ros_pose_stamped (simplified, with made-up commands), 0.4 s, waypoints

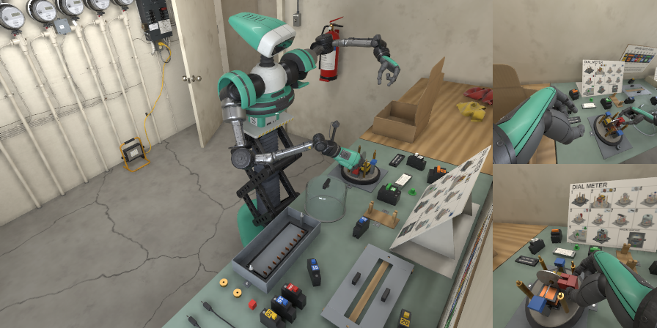R 517 47 104, -6 65 -76, 99 12 3, 9, tips 15 29 124, 16 63 125, 7 45 63, -10 43 56, -22 42 51. L 417 371 344, 12 -70 -70, -98 -18 1, 15, tips 15 -26 125, 15 -68 126, 6 -43 74, -10 -40 66, -21 -39 59. Base. Camera 1108 -993 912, -66 49 -57, 64 76 -9
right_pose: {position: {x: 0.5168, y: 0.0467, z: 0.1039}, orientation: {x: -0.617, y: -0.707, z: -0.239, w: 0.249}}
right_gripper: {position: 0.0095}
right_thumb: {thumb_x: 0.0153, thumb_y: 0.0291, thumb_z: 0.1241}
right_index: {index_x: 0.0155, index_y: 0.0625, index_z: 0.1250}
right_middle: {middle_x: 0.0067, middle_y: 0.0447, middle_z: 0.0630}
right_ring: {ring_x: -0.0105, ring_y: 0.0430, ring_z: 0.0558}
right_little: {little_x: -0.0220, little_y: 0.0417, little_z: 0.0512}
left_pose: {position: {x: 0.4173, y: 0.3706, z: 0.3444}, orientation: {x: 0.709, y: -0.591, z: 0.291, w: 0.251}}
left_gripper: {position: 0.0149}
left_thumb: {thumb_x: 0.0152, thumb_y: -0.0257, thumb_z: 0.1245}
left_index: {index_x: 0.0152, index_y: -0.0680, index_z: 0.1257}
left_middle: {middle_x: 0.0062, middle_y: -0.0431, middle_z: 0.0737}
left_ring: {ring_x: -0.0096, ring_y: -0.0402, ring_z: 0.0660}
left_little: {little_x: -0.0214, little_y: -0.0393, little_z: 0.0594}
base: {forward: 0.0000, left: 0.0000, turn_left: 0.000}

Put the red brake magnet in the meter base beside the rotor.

right_pose: {position: {x: 0.5164, y: 0.0465, z: 0.0932}, orientation: {x: -0.620, y: -0.704, z: -0.240, w: 0.249}}
right_gripper: {position: 0.0000}
right_thumb: {thumb_x: 0.0165, thumb_y: 0.0461, thumb_z: 0.1191}
right_index: {index_x: 0.0178, index_y: 0.0459, index_z: 0.1193}
right_middle: {middle_x: 0.0066, middle_y: 0.0447, middle_z: 0.0629}
right_ring: {ring_x: -0.0107, ring_y: 0.0433, ring_z: 0.0555}
right_little: {little_x: -0.0213, little_y: 0.0408, little_z: 0.0519}
left_pose: {position: {x: 0.4173, y: 0.3707, z: 0.3444}, orientation: {x: 0.709, y: -0.591, z: 0.291, w: 0.251}}
left_gripper: {position: 0.0152}
left_thumb: {thumb_x: 0.0152, thumb_y: -0.0253, thumb_z: 0.1245}
left_index: {index_x: 0.0156, index_y: -0.0680, index_z: 0.1256}
left_middle: {middle_x: 0.0066, middle_y: -0.0435, middle_z: 0.0731}
left_ring: {ring_x: -0.0096, ring_y: -0.0405, ring_z: 0.0656}
left_little: {little_x: -0.0212, little_y: -0.0394, little_z: 0.0594}
base: {forward: 0.0000, left: 0.0001, turn_left: 0.000}
